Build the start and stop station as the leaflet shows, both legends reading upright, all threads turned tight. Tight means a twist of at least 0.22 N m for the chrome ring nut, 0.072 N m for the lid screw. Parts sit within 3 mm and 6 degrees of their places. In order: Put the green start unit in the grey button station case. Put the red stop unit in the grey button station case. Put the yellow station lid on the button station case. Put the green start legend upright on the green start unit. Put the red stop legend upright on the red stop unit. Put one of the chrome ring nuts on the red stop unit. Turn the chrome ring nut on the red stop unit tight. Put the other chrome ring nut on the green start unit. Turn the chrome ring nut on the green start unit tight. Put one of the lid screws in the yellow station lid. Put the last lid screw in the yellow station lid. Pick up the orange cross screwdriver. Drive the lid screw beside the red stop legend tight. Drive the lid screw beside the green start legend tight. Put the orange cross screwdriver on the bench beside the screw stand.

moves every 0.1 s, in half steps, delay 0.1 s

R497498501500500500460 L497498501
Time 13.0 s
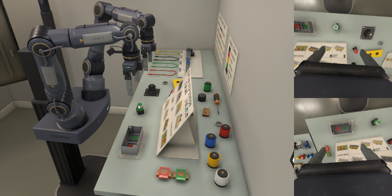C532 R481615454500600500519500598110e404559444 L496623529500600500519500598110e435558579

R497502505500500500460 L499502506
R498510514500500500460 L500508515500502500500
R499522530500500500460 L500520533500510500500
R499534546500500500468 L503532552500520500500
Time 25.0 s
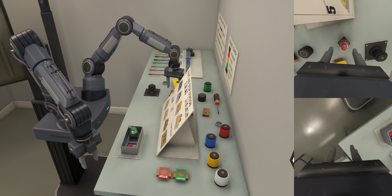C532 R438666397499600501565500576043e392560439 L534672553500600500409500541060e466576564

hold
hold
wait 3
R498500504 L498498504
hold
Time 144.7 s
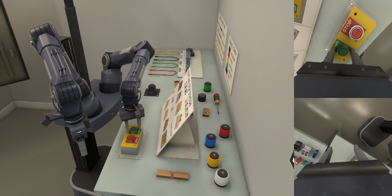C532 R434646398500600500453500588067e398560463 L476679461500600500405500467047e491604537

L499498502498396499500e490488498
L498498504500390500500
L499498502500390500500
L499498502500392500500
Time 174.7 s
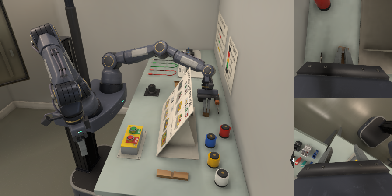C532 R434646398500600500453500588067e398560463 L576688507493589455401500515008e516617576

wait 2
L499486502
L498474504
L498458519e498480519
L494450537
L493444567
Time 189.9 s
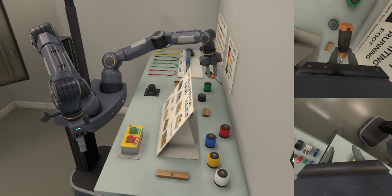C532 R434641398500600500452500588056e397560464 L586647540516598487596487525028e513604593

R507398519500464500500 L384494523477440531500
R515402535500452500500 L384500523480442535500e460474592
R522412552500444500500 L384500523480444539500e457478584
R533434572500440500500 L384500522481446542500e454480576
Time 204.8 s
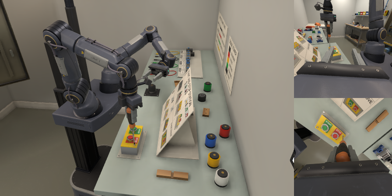C532 R478643435499600500555500417032e410559466 L496636517445508417416500555056e501609636

R497506501503534499500
R497504501503532499500
R497504501503532499500
R497504503501542498500
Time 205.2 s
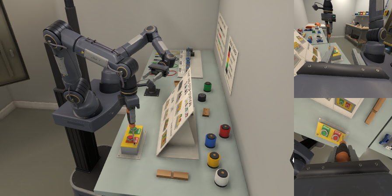C532 R478643436499600500533500406032e410559466 L496636517445508417416500555056e501609636

R500504504500566500500
R500504504500580500500
R498504504501558498500
hold
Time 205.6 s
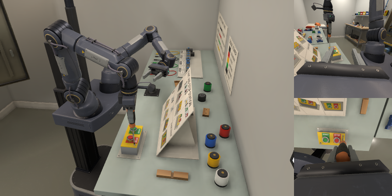C532 R478643436499600500492500400032e411559467 L496636517445508417416500555056e501609636

hold
hold
R498494499
R498488499503494499500
R498488499503458499500
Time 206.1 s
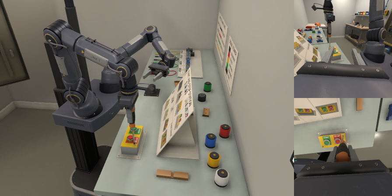C532 R478643436500600500481500402032e410559467 L496636517445508417416500555056e501609636

R497494501500416500500 L497498501
R498498499500394500500
R498500499500392500500
R497498497501392498500
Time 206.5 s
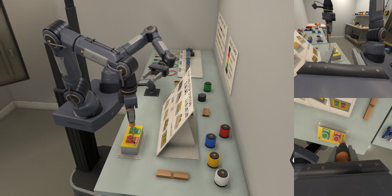C532 R478641436499600500530500405032e410559466 L496636517445508417416500555056e501609636

R495498497501392498500
R498498499500390500500
R501500498500390500500
R501498498500390500500
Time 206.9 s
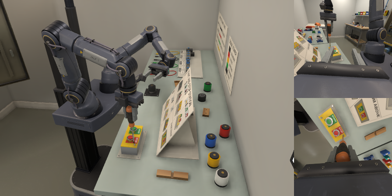C532 R477641435500600500588500453032e409559465 L496636517445508417416500555056e501609636

R500498500500392500500
R500498500500390500500
R500500500500390500500
R499498502500392500500
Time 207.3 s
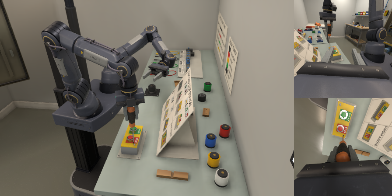C532 R478641435500600500596501530032e409560464 L496636517445508417416500555056e501609636

R499498502500390500500
R499498502500390500500
R501498503500390500500
R501498503500392500500
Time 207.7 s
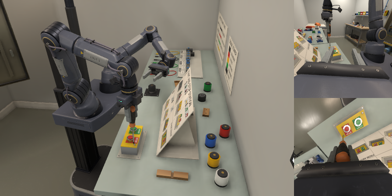C532 R478641435500600499547501588032e409560463 L496636517445508417416500555056e501609636

R499498502500390500500
R498500504500390500500
R498500504500392500500
R498498504500388500500
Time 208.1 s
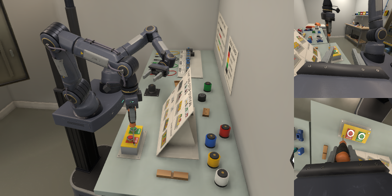C532 R479641436500600499472501596032e408560463 L496636517445508417416500555056e501609636

R497498503500390500500
R497498503500390500500
R497498503500396500500
R499498502500434500500
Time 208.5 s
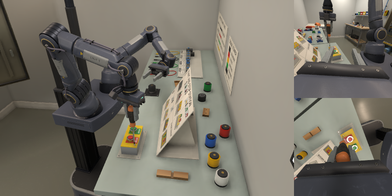C532 R479641436500600499412500547032e408561462 L496636517445508417416500555056e501609636

hold
hold
R497498501
hold
R495504502
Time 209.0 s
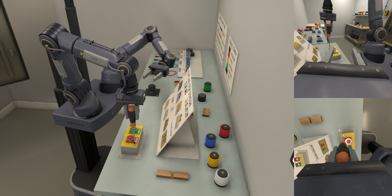C532 R479641436500600500402500519032e408561462 L496636517445508417416500555056e501609636

R494510504
R495512502
R496508500500506500500
R499508497502538501500
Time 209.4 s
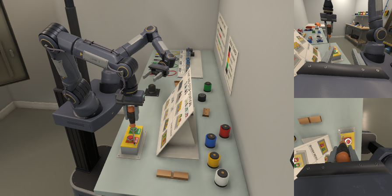C532 R478643437501600500402501520032e407561462 L496636517445508417416500555056e501609636

R500508496502576501500
R499506497500596500500
R498506499498600499500
R502504496499600502500
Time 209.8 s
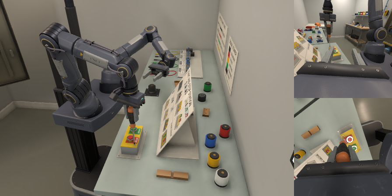C532 R479643436501600500420500560032e408561462 L496636517445508417416500555056e501609636

R502504496499600502500
R500504496499600502500
R495504496498600499500
R495504496498602499500
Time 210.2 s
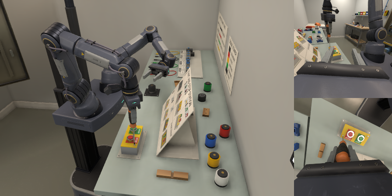C532 R479643436500600500477500597032e409561462 L496636517445508417416500555056e501609636

R497506497497602501500
R496506494499602502500
R496506494499602502500
R495504497497602501500
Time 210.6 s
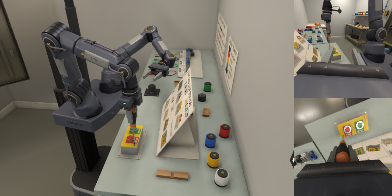C532 R479643435500600500547500588032e410560463 L496636517445508417416500555056e501609636

R492506498497600501500
R492506498497600501500
R493506497499600502500
R492504498499602502500
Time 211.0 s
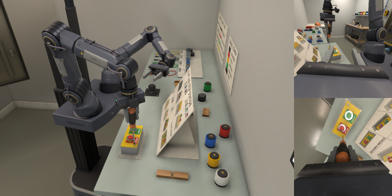C532 R478643435501600500593499537032e409560464 L496636517445508417416500555056e501609636

R492504498499600502500
R496504500498600504500
R495506502498600504500
R493506501499600502500
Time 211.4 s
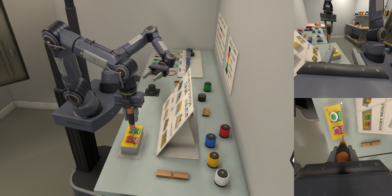C532 R478643435500600500594500467032e410559465 L496636517445508417416500555056e501609636

R489504499500602500500
R494504499501604503500
R497506501500600504500
R496506505498598504500
